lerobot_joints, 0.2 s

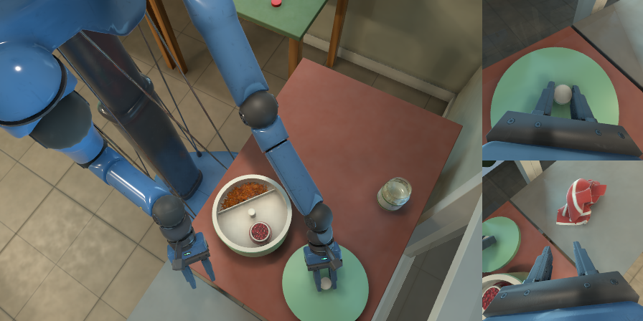R joints 6 -30 136 -22 -71 -147, 363 -322 161, 52 -40 -75, -62 -79 0, 42. L joints -28 37 32 32 -30 136, 649 -155 34, 45 -54 -71, -76 -64 0, 32. Torso joints 785. Base. Camera 585 -298 1163, -28 28 -92, 85 52 -10
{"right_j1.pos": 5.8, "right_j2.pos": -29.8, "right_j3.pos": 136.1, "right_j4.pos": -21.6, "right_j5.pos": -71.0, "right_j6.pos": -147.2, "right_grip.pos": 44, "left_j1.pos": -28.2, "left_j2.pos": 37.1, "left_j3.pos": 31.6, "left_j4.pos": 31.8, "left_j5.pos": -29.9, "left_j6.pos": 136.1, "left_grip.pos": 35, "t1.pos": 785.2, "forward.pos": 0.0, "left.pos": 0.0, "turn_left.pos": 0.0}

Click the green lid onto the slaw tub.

{"right_j1.pos": 5.8, "right_j2.pos": -29.8, "right_j3.pos": 136.0, "right_j4.pos": -21.6, "right_j5.pos": -71.1, "right_j6.pos": -147.2, "right_grip.pos": 44, "left_j1.pos": -28.2, "left_j2.pos": 37.2, "left_j3.pos": 31.6, "left_j4.pos": 31.8, "left_j5.pos": -29.9, "left_j6.pos": 136.1, "left_grip.pos": 0, "t1.pos": 785.1, "forward.pos": 0.0, "left.pos": 0.0, "turn_left.pos": 0.0}
